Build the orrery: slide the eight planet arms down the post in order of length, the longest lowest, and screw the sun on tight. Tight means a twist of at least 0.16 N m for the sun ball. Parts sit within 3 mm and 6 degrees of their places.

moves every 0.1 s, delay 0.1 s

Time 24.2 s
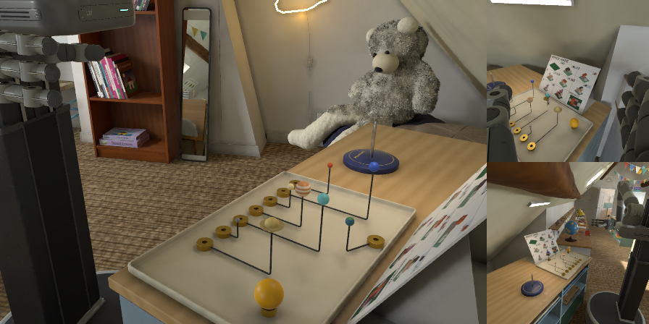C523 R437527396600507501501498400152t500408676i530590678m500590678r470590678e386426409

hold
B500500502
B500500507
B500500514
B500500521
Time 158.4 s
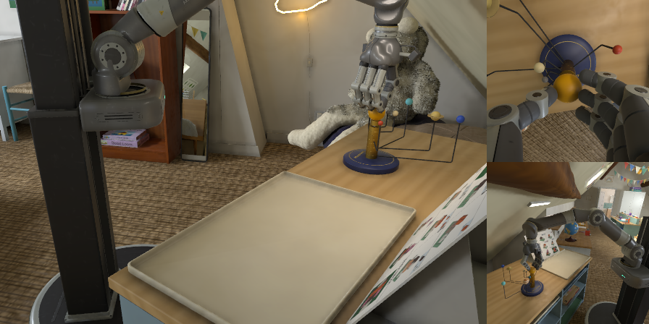C523 R591578539500600500414500448029t500473676i530523677m500525678r470523677e494489540

R500501497500551500500
R500501498500551501500
R499502499500541501500
R499502499499526501500m500497499
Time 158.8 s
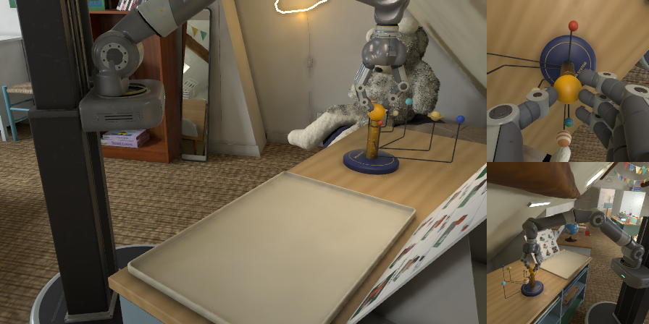C523 R591578538500600501403500523028t500474676i530523677m500525678r470523677e494490544

R499502499499517501500e501504512
R499503500500514500500t500503499e502506523
R499503500500514500500m500496499e502510530
R499502501500510500500e502510524
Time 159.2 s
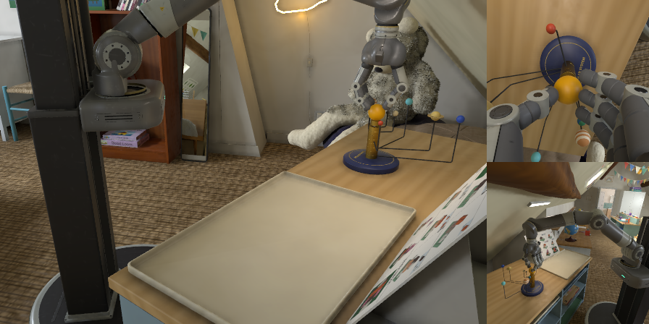C523 R591578538500600500413500549028t500475676i530523677m500526678r470523677e494491550

hold
hold
hold
R500501500t500501500m500498500
R500500500t500499500m500501500e501503505
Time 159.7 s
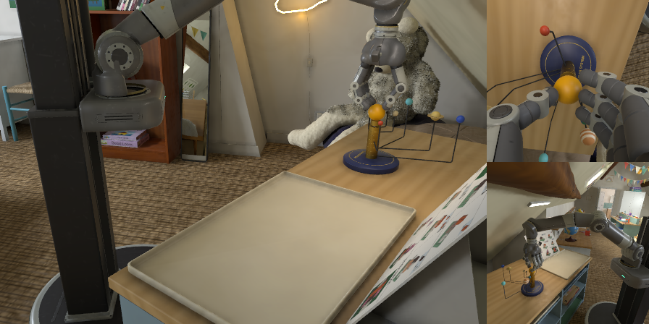C523 R591578538501600500416501554028t500474675i530523677m500525678r470523677e494493556

R499500501500493501500t500498500i500502500m500502500r500502500e501504506
R499501501500484500500t500497500i500504500m500503500r500504500
R500501500500468500500t500496500i500505500m500504500r500505500
R500500500500454500500t500494500i500504500r500505500
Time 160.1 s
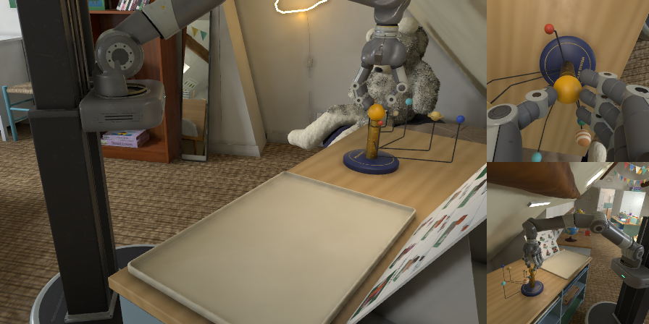C523 R590578538500600500407500538033t500472676i530526677m500528678r470526677e495494556

R500500501500448500500t500494500i500503501m500502500
R500500500500447500500t500497500i500503501r500502501
R500499500500447500500
R500500500500448500500r500501500
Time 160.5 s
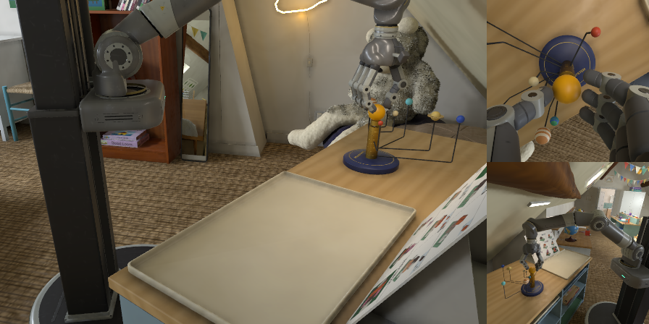C523 R590578538500600500405500470041t500467676i530529678m500530678r470530678e494492552

R500500500500448500500
R500500500500447500500
R500500500500447500500
R500500500500448500500
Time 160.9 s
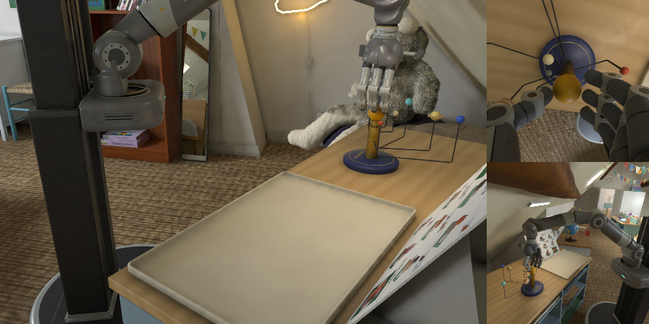C523 R591578538500600500457500410041t500467676i530531678m500530678r470531678e494490547

R500500500500447500500
R500500500500447500500
R499500499500449500500
R500500500500450500500
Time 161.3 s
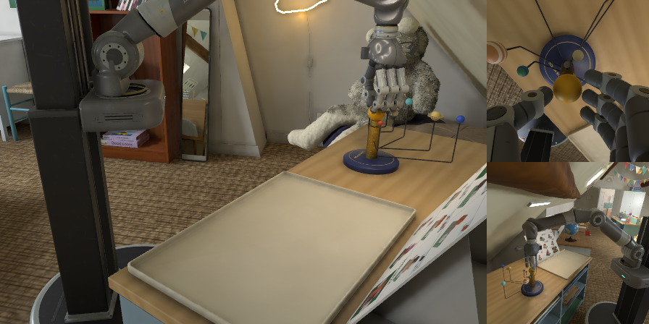C523 R591578538500600500537499407041t500467676i530531678m500530678r470531678e494489542

R500500500500450501500
R500500500500450501500
R500500500501450500500
R500500500500450500500
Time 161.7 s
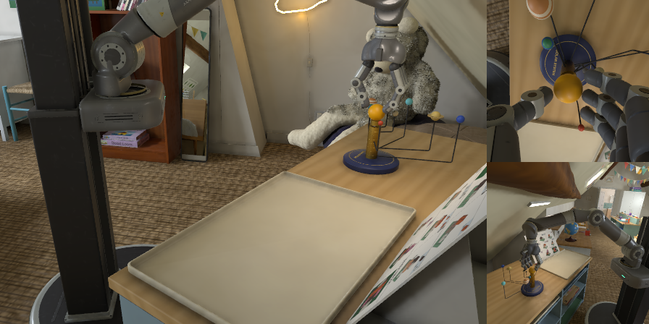C523 R591578538500600500592500460041t500467676i530531678m500530678r470531678e494489538

R499500500500450500500
R500501501500450500500
R500500499500450500500
R500500500500450500500
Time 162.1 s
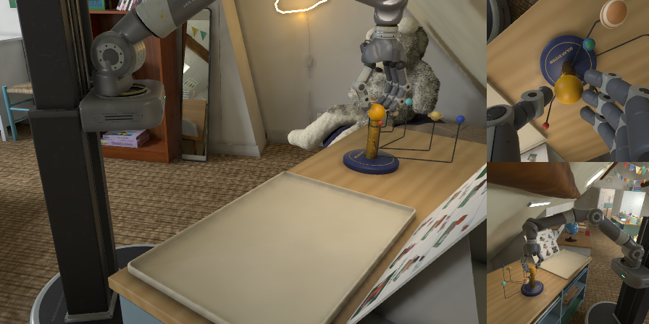C523 R591579538500600500593500536041t500467676i530531678m500530678r470531678e494489534

R500500500500450500500
R500500500500450500500
R500500500500450500500
R500500500500450500500
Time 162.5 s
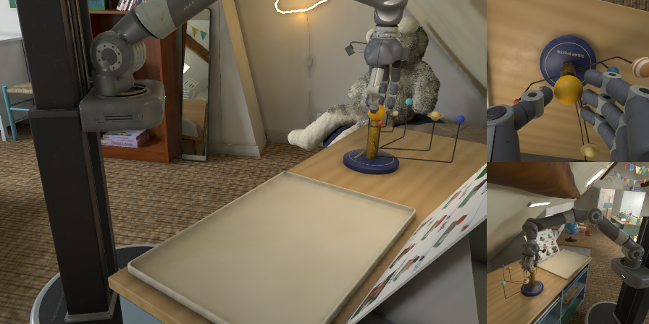C523 R591579538500600500532500595041t500467676i530531678m500530678r470531678e494490529

R500500500500450500500
R500500500500450500500e501503489
R500500500500450500500
R500501500500450500500e502508483
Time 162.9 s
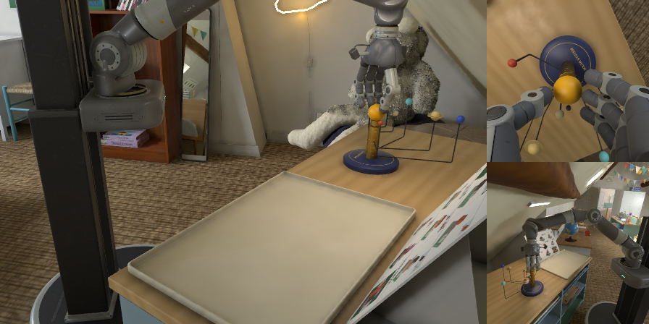C523 R591579538500600500465500594041t500467676i530531678m500530678r470531678e494491526

R500501500500453500500e502512475
R500499499500467500500e502510480
R500499500500480500500
R500500501500486500500
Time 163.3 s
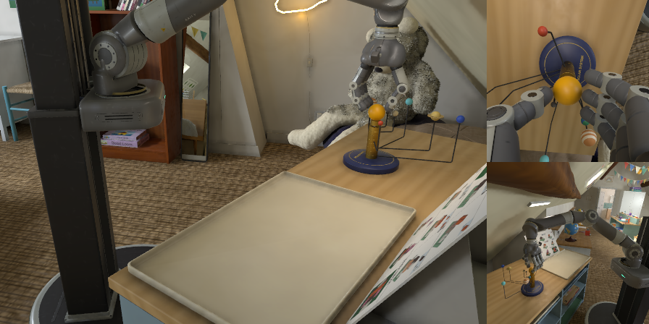C523 R591579538500600500415500552041t500467676i530531678m500530678r470531678e495495517

R500501500500487500500
R499501499500487500500e501509487
R500500500500491500500e502512484
hold
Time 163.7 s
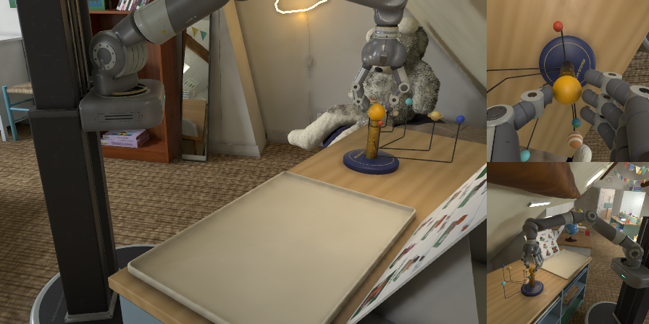C523 R590579538500600500405500532041t500467676i530531678m500530678r470531678e495497515

R500499501
hold
Rt500502500i500498500m500497500r500498500
Rt500505500i500495500m500495500r500496500
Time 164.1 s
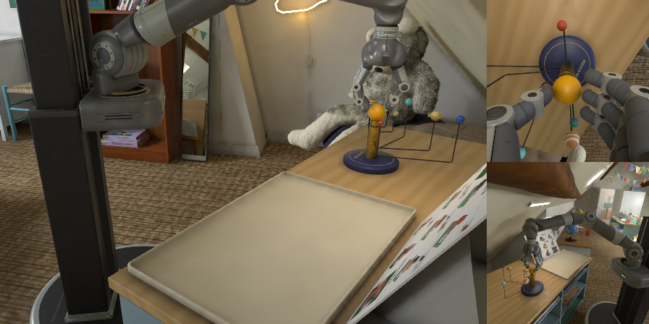C523 R591579538500600500404500530041t500467676i530531678m500530678r470531678e496498513

Rm500495500
Rt500505500i500495500m500495500r500496500
Rt500499500i500496500m500499500r500496500
Rt500499500r500496501
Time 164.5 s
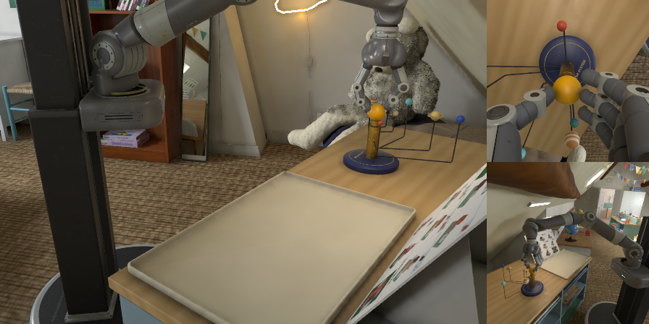C523 R591579538500600500405500530033t500470676i530526678m500526678r470527678e496498513

Rt500503499i500499500m500498499r500501500
Rt500506499m500496499r500500499
R500500500500501500500
R500500500500513500500t500505499i500499499m500496499
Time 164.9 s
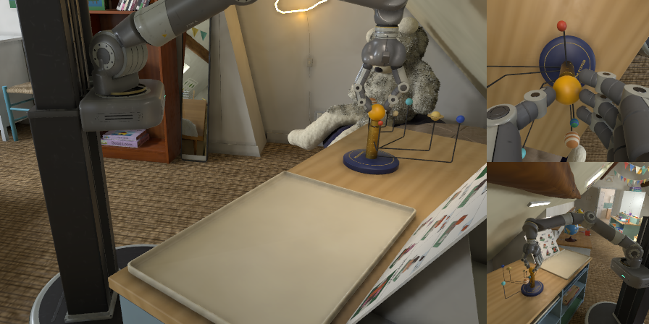C523 R591579538500600500405500530032t500471676i530523678m500526678r470524677e496498513

R500500500500527500500m500495499
R500500500500538500500
R500500500500545500500e498494509
R500500500500548500500
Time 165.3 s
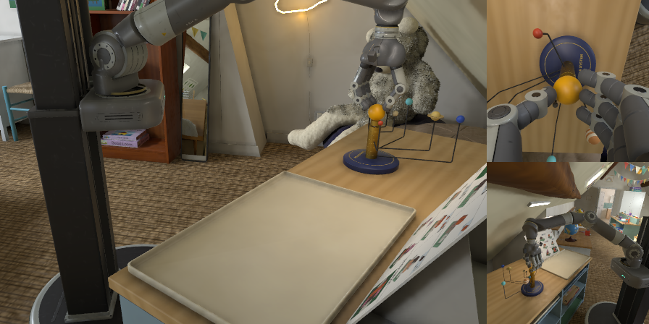C523 R591579538500600500428500569031t500472676i530522677m500526678r470524677e496497514

R500500500500549500500
R500501500500549500500
R500501499500549500500
R500500500500549500500
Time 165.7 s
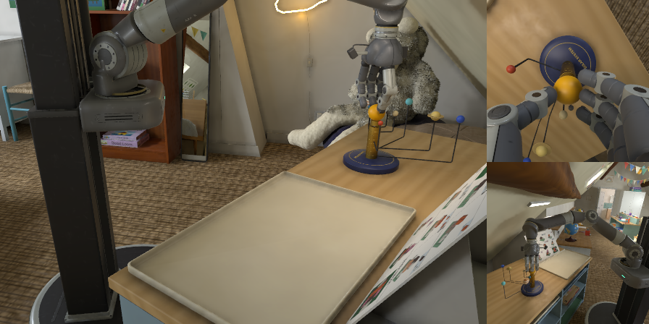C523 R591579538500600500495500600031t500473676i530522677m500527678r470524677e495495518

R500500500500549500500e500498503
R500501498500549500500
R500501498500549500500
R500501498500548500500m500493498
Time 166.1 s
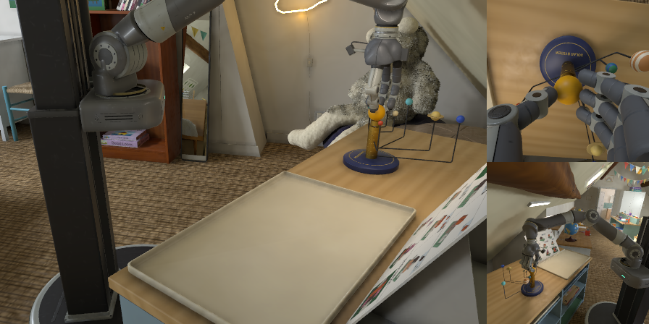C523 R591579538500600500565500576031t500473675i530522677m500527679r470524677e495494520

R500501498500548500500
R500501498500549500500
R500501498500549500500
R499500498500549500500e500497504
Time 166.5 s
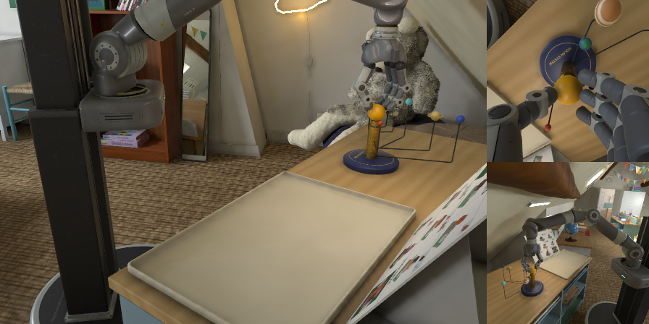C523 R591579538500600500599500511030t500473675i530522677m500527678r470524677e494492523

R499501498500549501500
R499501499500549501500
R500501500500548500500m500495499
R499501501500549500500
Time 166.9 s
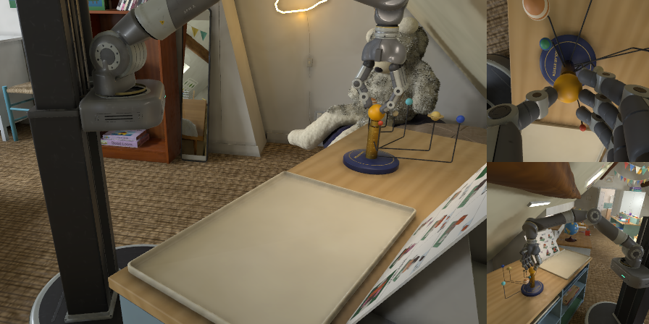C523 R591579538500600500574500433029t500473675i530522677m500525678r470524677e494491527

R499501501500550500500
R500501500500550500500e500499506
R500501500500551500500
R500501500500551500500
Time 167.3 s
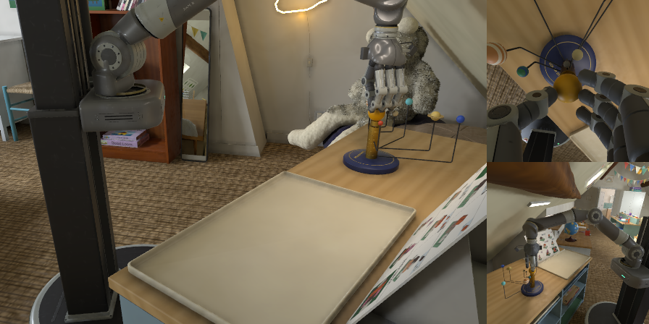C523 R590579538500600500516500401029t500473675i530522677m500525678r470524677e494490529

R500501500500551501500
R500501500500551501500
R500502499500551500500t500504499e500499507
R500501499499551500500
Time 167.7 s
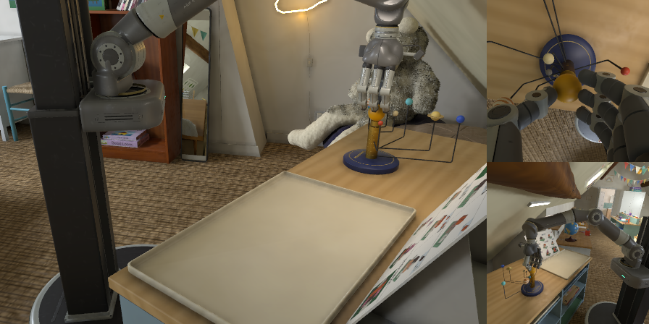C523 R590579538500600500433500426029t500473676i530522677m500525678r470524677e494489535

R500501499500551500500
R500502499500551500500m500497499
R500501498500551500500
R500501498499550500500e501500508
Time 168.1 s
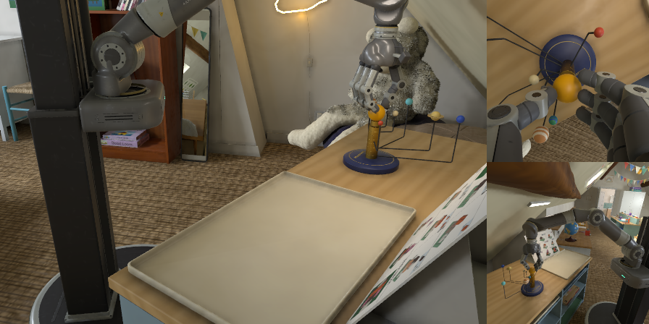C523 R591579539500600501401500485029t500473676i530522677m500524678r470524677e494489538

R500501498499537501500
R500502498500522501500e501502507
R499503499500515500500e501502516
R499503499500513500500e501504526
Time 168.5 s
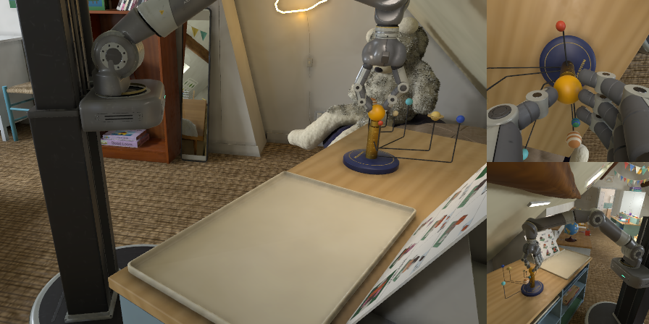C523 R591579538500600500406500535028t500474675i530522677m500525678r470524677e494490542

R499502500500513500500e502508531
R500501500500509500500e502507523
hold
hold
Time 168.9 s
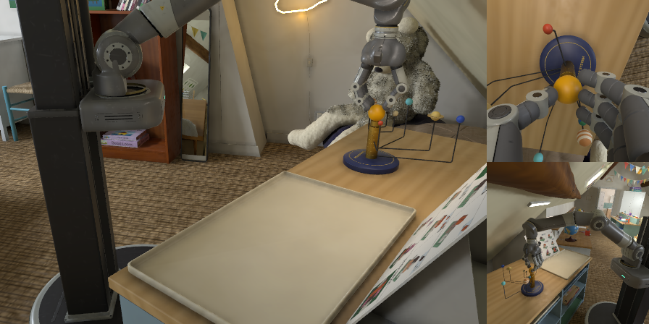C523 R591579538500600501413500549028t500474675i530522677m500525678r470524677e494492553

hold
Rt500501500m500497500
R500500500499499500500m500499500e501502505
R500500500499493500500t500499500i500501500m500501500r500501500e501503506
R500500501500484500500t500497500i500503500m500502500r500503500
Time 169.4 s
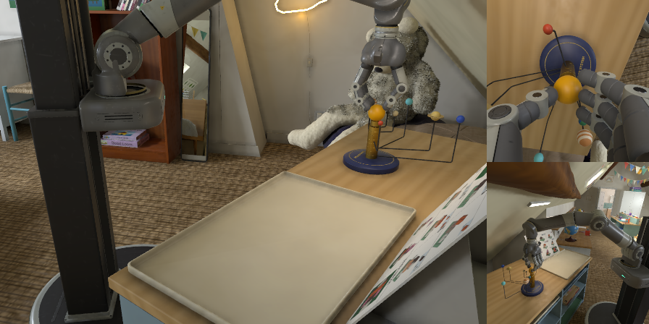C523 R591578538500600500413500549029t500474675i530522677m500525678r470524677e494492554

R499500500500469500500t500496500i500504500m500504500r500504500
R499500500500454500500t500496500i500504500m500504500
R500500500500448500500
R501500500500448500500
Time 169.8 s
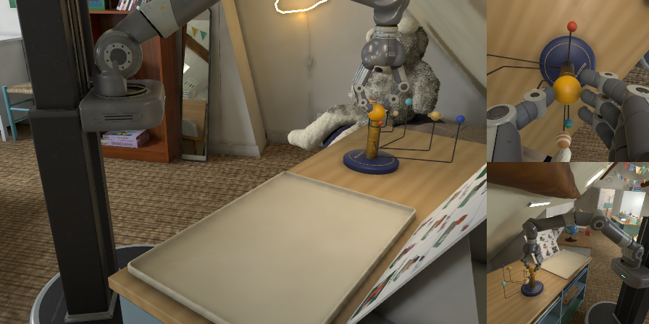C523 R590579538500600500400500505036t500470675i530526677m500529678r470528677e494491552

R500500500500448500500t500499500i500503500r500501500
R500500500500448500500t500498500i500503501r500502501
R500500500500447500500i500503501m500501500
R500500500500447500500r500502501
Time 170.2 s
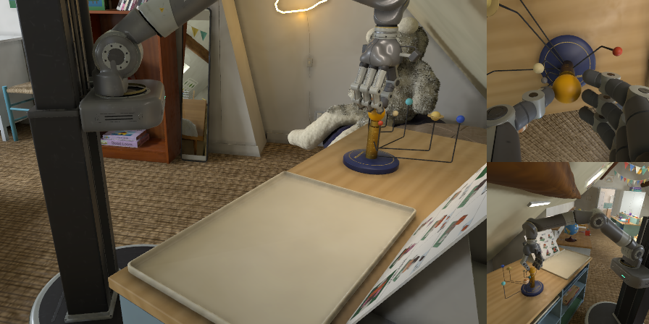C523 R590579538500600500427500431039t500468675i530529677m500530678r470529677e494490547

R500500500500448500500
R500500500500448500500i500501500
R500500500500448500500
R499500499500448500500
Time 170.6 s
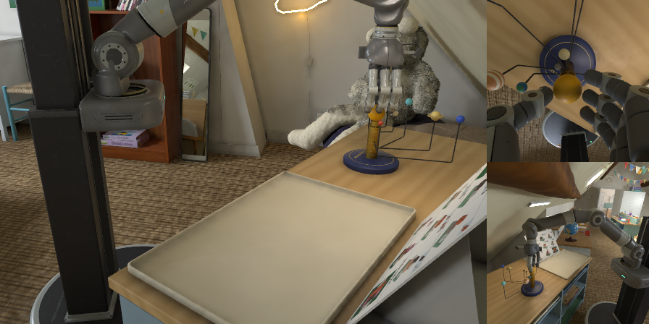C523 R591579538500600500511500401041t500467676i530530678m500531678r470531678e494489541

R499500500500449500500
R500500500500450500500
R500500500500450500500
R500500500500450500500
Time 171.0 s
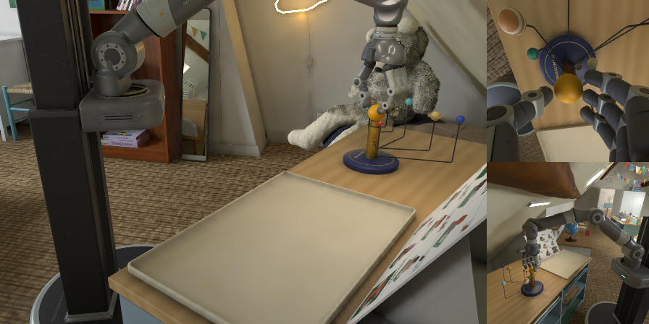C523 R591579538500600500578500438041t500467676i530531678m500531678r470531678e494489536

R500500500500451500500
R500500500500451500500
R500500499500450500500
R500500500500450500500
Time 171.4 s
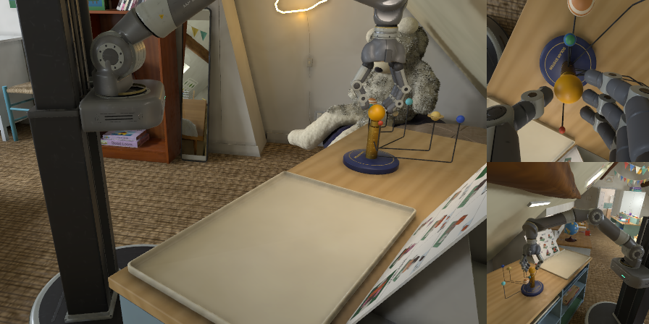C523 R591579538501600500600499500041t500467676i530531678m500531678r470531678e494489533

R500500500500450500500e502503488
R500500500500450500500
R500500499500451500500
R500500500499451500500
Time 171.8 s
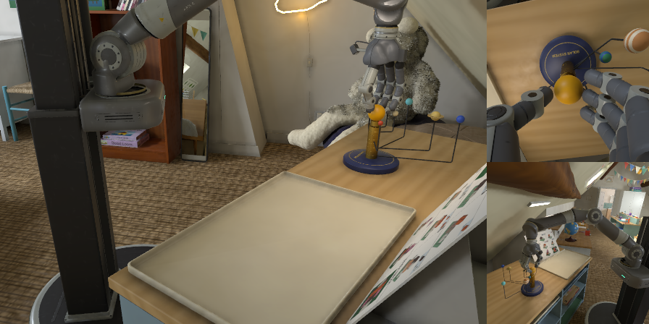C523 R591579538500600500571499570041t500467676i530531678m500531678r470531678e494490529

R500500501499450500500
R500500500500450500500
R500500500500450500500
R500501500500450500500
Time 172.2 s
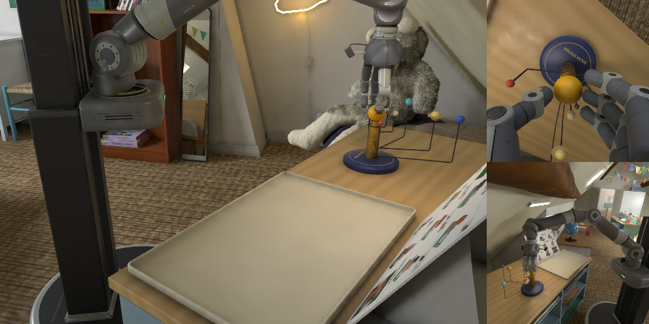C523 R591579538500600500502500600041t500467676i530531678m500531678r470531678e494491525

R499501500500450500500e502505488
R500500500500449500500e503512478
R500500499500453500500e503515475
R500500499500466500500
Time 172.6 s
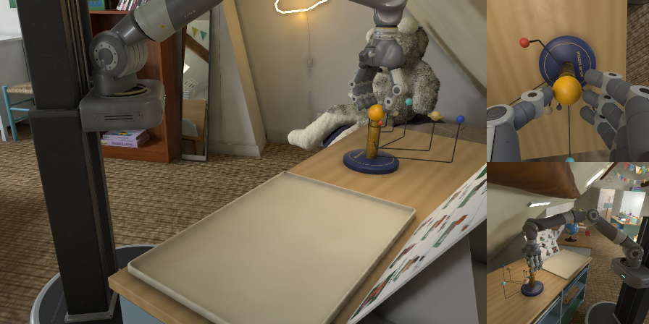C523 R590579538500600500431500572041t500467676i530531678m500531678r470531678e495494519

R500500501500477500500
R500500501500481500500e502505494
R500500500500484500500e502509488
R500500499500492500500
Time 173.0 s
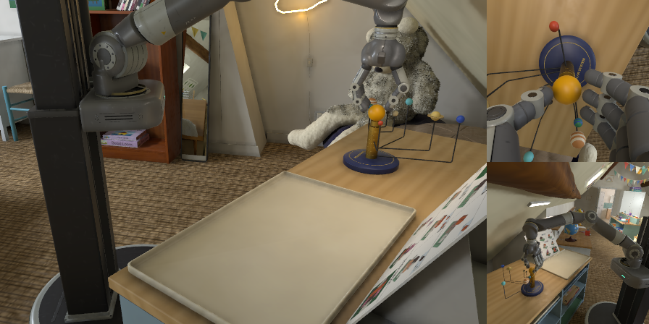C523 R591579538500600500407500536041t500467676i530531678m500531678r470531678e495497515

hold
hold
hold
Rt500504500i500495500m500495500r500495500
